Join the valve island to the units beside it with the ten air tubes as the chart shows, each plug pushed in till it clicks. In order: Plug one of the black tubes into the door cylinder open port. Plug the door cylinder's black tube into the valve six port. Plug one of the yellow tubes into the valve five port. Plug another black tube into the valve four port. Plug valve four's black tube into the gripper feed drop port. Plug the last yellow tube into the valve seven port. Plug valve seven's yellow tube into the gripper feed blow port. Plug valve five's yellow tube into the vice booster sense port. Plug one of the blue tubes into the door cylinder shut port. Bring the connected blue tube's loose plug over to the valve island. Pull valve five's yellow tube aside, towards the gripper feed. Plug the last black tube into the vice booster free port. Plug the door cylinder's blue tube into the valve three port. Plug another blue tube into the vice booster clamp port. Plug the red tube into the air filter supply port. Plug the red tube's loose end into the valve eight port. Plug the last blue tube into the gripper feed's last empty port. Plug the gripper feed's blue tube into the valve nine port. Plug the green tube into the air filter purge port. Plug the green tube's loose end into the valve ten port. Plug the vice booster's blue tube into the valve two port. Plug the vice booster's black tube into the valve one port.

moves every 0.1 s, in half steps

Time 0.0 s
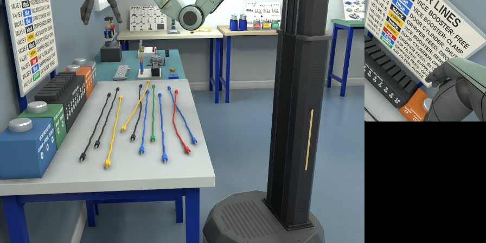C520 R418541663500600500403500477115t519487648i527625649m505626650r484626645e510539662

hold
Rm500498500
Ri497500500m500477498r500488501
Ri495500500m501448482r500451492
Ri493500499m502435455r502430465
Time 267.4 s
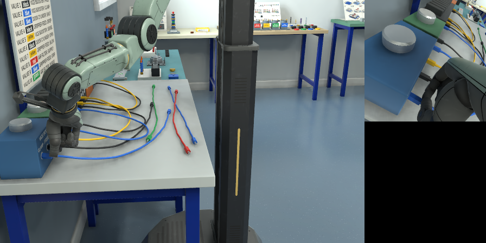C520 R411615491481597487495512599000t523550626i525563631m508553582r487550573e466539543

Ri503488493
Rt500503498i501494495m500500501r500499501
R500502498t500495501i500504498m500499504r500498505
Rt500490502i499510499m500498505r500499506
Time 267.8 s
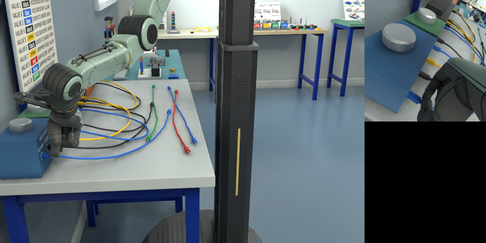C520 R412615491481597487495512599000t523549626i525564630m508552583r487549574e466539543

Rt500488503i499510500m500498505r500499506
R498500502t499488503m500500503
R498500502t499495502m500501502
Rt499500500m500501502
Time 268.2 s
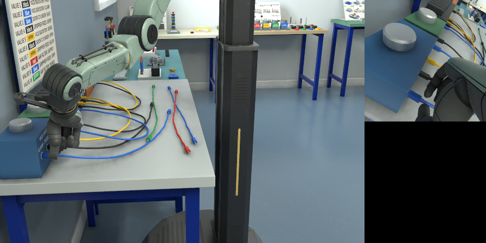C520 R412615491481597487495512599006t522537629i524573630m508551588r487548580e466539543

R502496500m500501502
R510482502498500502500
R520466507494498504500
R524464511490496506500
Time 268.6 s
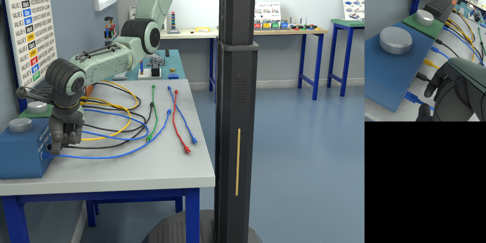C520 R414611491480597485494514599005t522539629i524574630m508552589r487548580e469544546

R523472517486496510500
R521478519484496509500
R521480523484496509500t500498500i499503500
R519486541484498511500t500497500i499504500
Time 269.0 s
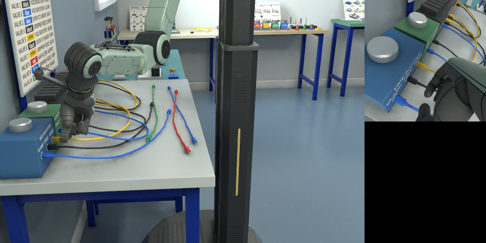C520 R418605495474593473490525596006t522538629i524574630m508552589r487548580e476554558

R516494561484500511500
R516498575484502509500
R515498589486504510500
R515500603488508510500
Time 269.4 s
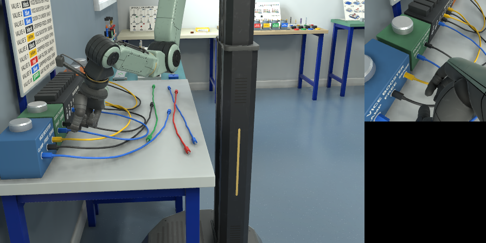C520 R421604507468587463488535593010t522536629i523577630m508552589r487548580e484565578

R517500607492510508500
R517500607494512508500
R517500607496512506500
R517500605500512504500
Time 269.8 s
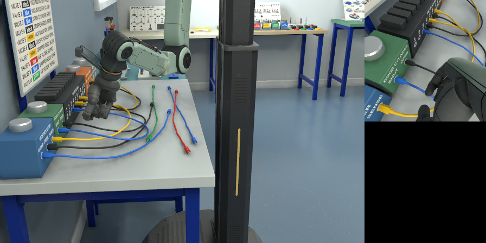C520 R425603533460582460493541591010t522536629i523577630m508552589r487548580e494570599

R515500605502514504500
R515500605502516504500
R515500603502514504500
R511500602504516504500
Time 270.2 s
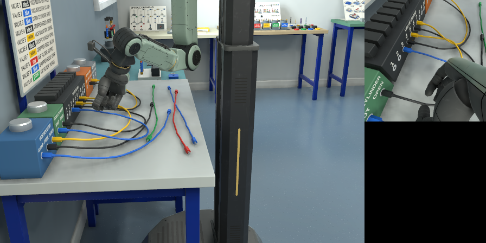C520 R428603553454581464501541591010t522536629i523577630m508552589r487548580e503571616

R497500600506518504500
R479498595508522502500
R463498591510524500500
R457498591512524498500
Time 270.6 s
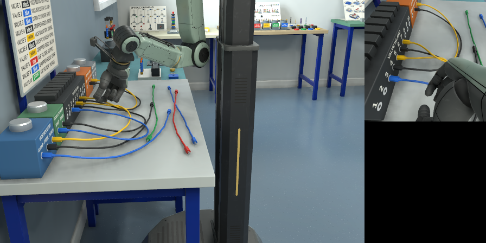C520 R424603578448582475515537592010t522536629i523578630m508552589r487548580e511569621

R461498593514522494500
R471498597514522492500
R481498601512522492500
R491498602510520492500
